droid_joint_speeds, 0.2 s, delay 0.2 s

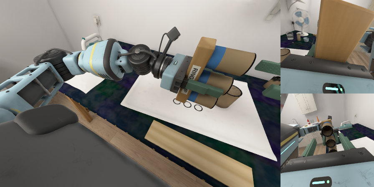R joints 114 62 -72 118 -15 37 -69, 449 -93 1118, -1 100 -1, 100 1 -2, 75. L joints 109 44 -76 118 -32 20 -63, 452 -28 1069, 0 -100 0, -100 0 -1, 50. Torso joints 343. Base. Head 30 49. Camera 203 39 1241, 57 33 -75, 50 -87 0

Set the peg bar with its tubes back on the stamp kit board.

[0.01, -0.02, -0.01, -0.01, -0.01, -0.01, 0.01, 0.32, -0.02, 0.01, 0.02, 0.00, 0.01, 0.02, -0.01, 0.64, 0.000, -0.004, 0.027, 0.01, 0.00, 0.00]
